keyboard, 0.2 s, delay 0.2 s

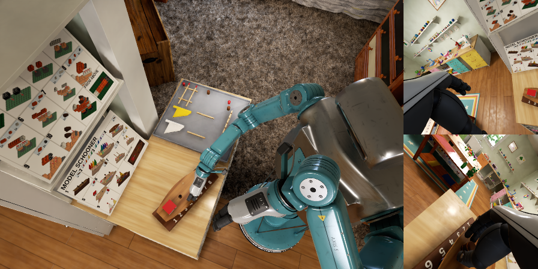R -34 1170 308, -17 99 0, -46 -8 -89, 28, tips 15 26 125, 21 68 125, 4 68 125. L 89 603 110, 0 100 0, 94 0 33, 96, tips 15 12 123, 21 -106 124, 4 -106 125. Base. Camera 1273, 0 88 47, 100 0 0

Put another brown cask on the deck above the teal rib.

R> d1 r23 w24 x1
